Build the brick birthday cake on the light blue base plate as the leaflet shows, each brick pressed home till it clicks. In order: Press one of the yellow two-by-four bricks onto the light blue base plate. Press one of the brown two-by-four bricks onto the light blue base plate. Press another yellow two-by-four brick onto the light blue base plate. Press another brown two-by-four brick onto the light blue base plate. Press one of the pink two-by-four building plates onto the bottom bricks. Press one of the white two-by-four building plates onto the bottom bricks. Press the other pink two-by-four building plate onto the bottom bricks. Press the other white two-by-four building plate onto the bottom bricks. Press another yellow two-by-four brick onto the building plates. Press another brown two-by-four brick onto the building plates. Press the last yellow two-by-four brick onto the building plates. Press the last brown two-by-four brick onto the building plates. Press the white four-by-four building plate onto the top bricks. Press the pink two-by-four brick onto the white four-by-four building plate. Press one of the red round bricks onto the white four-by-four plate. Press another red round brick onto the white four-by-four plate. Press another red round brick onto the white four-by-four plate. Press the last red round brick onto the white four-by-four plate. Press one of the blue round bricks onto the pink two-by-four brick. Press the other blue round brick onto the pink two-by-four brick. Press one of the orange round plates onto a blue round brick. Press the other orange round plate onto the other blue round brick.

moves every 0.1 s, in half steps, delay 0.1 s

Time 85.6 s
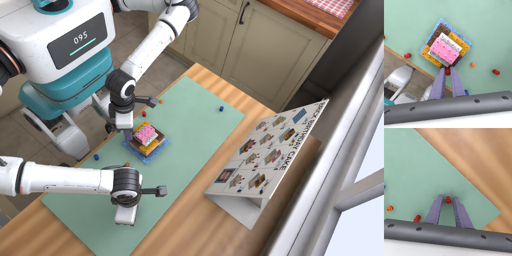C556 R480712304500600500493500400029e409622301 L470699367500600500513500401014e507610428

R500500500
hold
hold
hold
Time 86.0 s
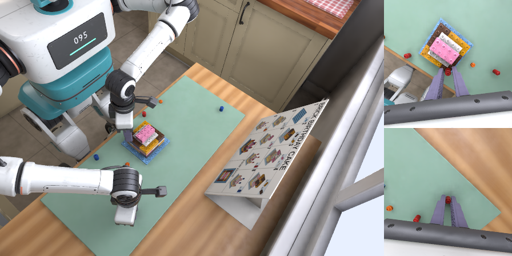C556 R480712304500600500493500400014e409622301 L470700367500600500513500401023e507610428

R501498502500502500500 L500496500
R502490506500506500500 L500486500
R500480514500512500500 L501474502
R502476529500524500500 L505470516500504500500
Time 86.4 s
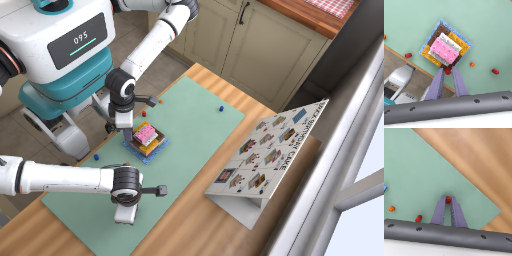C556 R480710305500600500488500401014e409621301 L470696367500600500513500401023e507608429

R505478542500534500500 L510474534500506500507
R505480549500538500500e511478510 L514486548500508500500
R505480549500538500500e512476511 L516498554500508500500
R505480549502538499500e512478511 L516504559500510500500
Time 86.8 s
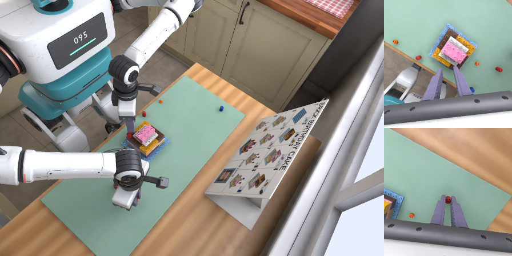C556 R481706314500600499465499406014e410618303 L472693375500600500509500400030e510606435

R506482551503538501500 L516508559500510500500
R506482551501538502500 L518510557502510499500e519494547
R505482549500538500500 L517514556503510501500e517498546
R505484549500538500500 L516520554501508502500
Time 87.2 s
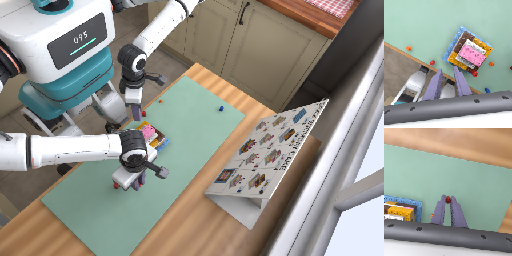C556 R483701326500600500437500423014e414612306 L476695389500600500500500400030e516605449

R504484550500538500500 L514526551500508500500
R505484552500538500500 L513530542502508499500
R506484551500538500500 L509532530502508499500
R505486549500538500500 L505526516
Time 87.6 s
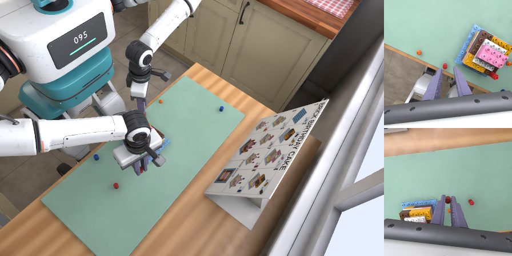C556 R484698336500600500419500441014e416609309 L478701398500600500495500400030e518607456

R505486549503538501500 L502516506500502500500
R506488551502538499500 L500508500
R506490551500538500500
R504494547500534500500
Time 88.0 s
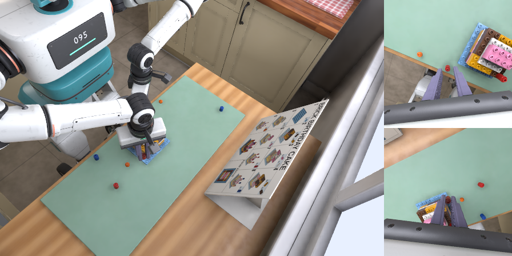C556 R485695347500600500406500467014e421605313 L479704399500600500493500400030e519609456

R503498538500528500500
R502502525500520500500
R501506513502512499500
hold
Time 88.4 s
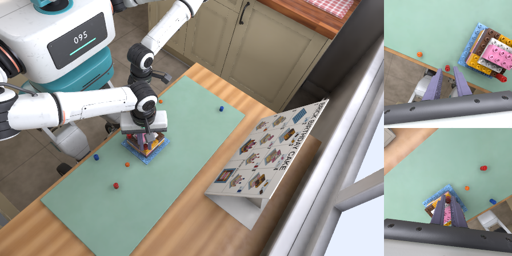C556 R486695355500600500401500486014e425602318 L479704399500600500493500400030e519609456

hold
hold
R500500500498500501500
hold
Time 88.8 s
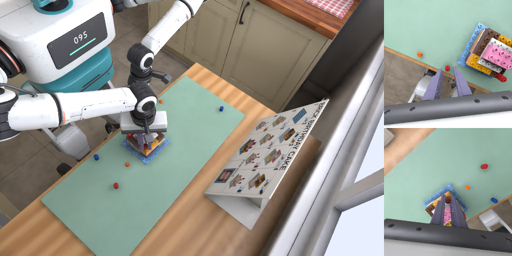C556 R486695355500600500401501487014e425602318 L479704399500600500493500400030e519609456

hold
R500510500 L499512503
R500520500 L499524503
R500520500 L500530500
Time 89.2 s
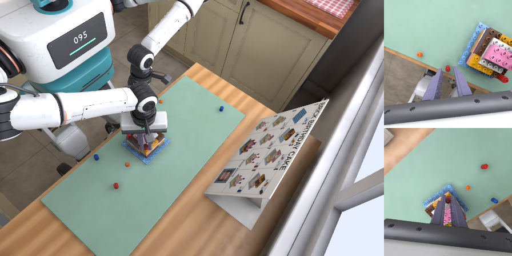C556 R486697355500600500401500487014e425603318 L479706399500600500493500400030e520610456

R500516500 L500528500
R500516500e504502502 L500522500
R500516500e504502502 L500516500
R500508500e501500502 L500510500
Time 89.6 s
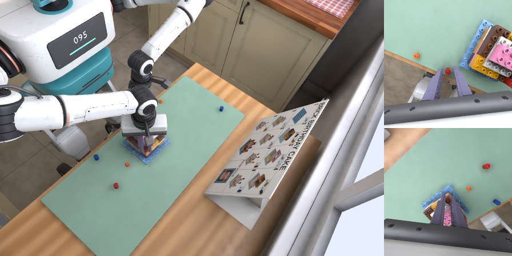C556 R486699355500600500401500487014e426604318 L479711399500600500493500400030e520613454

R500502500
hold
hold
R500500500
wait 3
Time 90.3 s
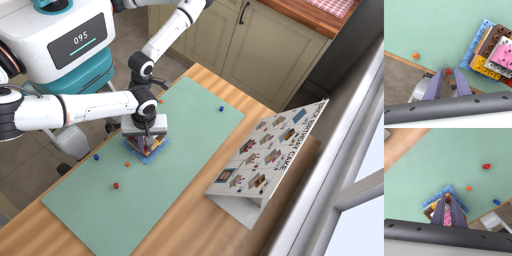C556 R486699355500600500401500487014e426603319 L479712399500600500493500400030e520614454

R500500500500500500510 L500500500500500500470
R500500500500500500509
hold
hold
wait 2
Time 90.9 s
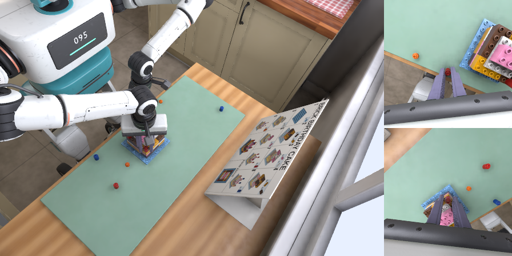C556 R486699355500600500401500487023e426603319 L479712399500600500493500400015e520614454

R500498500
R500484500 L502486499
R499466498 L503464498500498500500
R483468478500504500500 L510442486500494500500
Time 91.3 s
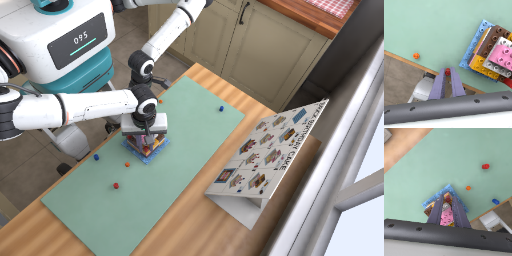C556 R485696355500600500401500487023e425602319 L479708399500600500494500400014e520612455

R464482452500510500507 L518426472500492500500
R452502436501514502500 L525422458501490502500
R449518431501514502500 L531428449500490500500
R449528431500514500500 L538440440500490500500
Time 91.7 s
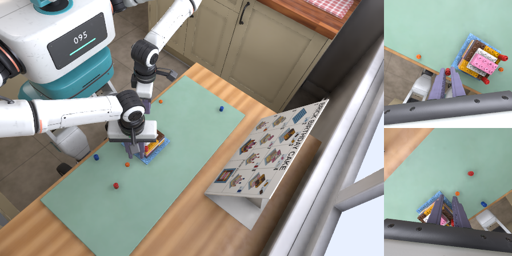C556 R476695342500600500400500496026e413602311 L485692391500600500501500400014e518606456

R449532431500514500500 L543452434500490500500
R453532438500512500500e443534463 L547474429500490500500
R459530448498510501500e451536467 L548498427499490498500
R472522463498508501500e465524479 L537528443499492498500
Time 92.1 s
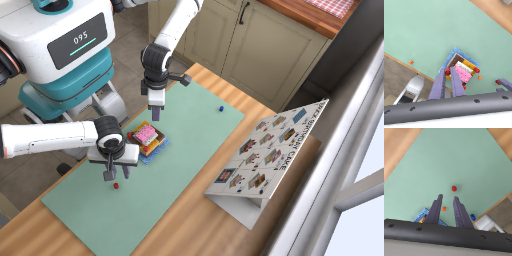C556 R466702328500600500400500505030e400608303 L494686375499600500509500400014e515606447

R483512478e481516489 L523552466499492498500
R492506491 L514550484499494498500
L506530494
L502514499499498498500
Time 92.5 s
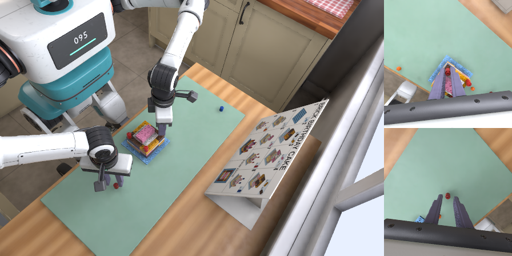C556 R464704325500600500400500507030e397610301 L498694370500600500513500401014e515611442

R500500500500502500500 L498506501
hold
hold
R501512502 L500510500
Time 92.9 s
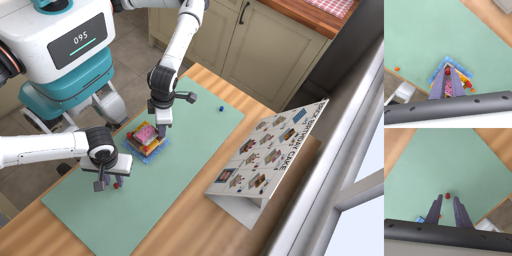C556 R464704325500600500400500508030e397610301 L498695370500600500513500401014e515611442

R503524501 L500518500
R500530500 L500520500
R499528498e503524493 L500516500
R500522500e499528491 L498516501
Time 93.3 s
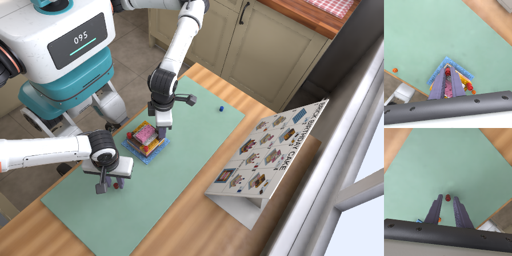C556 R464709325500600500400500507030e399612301 L498698370500600500513500401014e516613441

R502516499e501520494 L498522501
R502510499e501510497 L498518501
L498512501
hold
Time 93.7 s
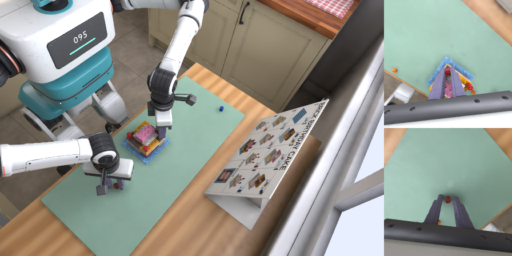C556 R464712325500600500400500508030e399616299 L498698370500600500513500401014e516613441

hold
L500508500
R500502500 L500506500
L499504503
L499504506
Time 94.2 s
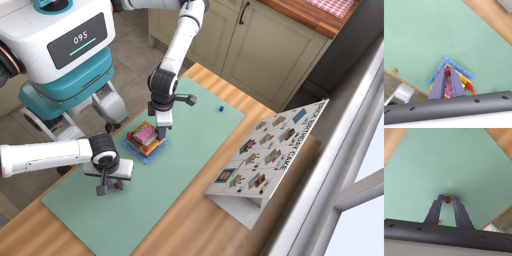C556 R464712325500600500400500508030e399616299 L498698370500600500513500401014e516613441

L500504500
L501504494
L501504497
L500508500
